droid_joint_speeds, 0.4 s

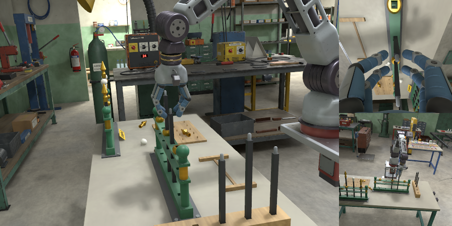R joints -8 27 97 -12 57 14, 848 33 267, 3 -17 -98, 100 0 3, 26, tips 19 -21 146, 18 21 147, -18 20 146, -18 -20 146. Torso joints 406. Base. Camera 1014 917 505, -18 -95 -26, -98 20 -5

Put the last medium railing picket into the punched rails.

[-0.30, -0.17, 0.02, 0.03, 0.20, 0.26, 0.79, 0.000, 0.000, 0.000, 0.000, 0.000, 0.000, 0.000, 0.000, 0.000, 0.000, -0.003, 0.000, 0.000, 0.000, 0.000, 0.000]
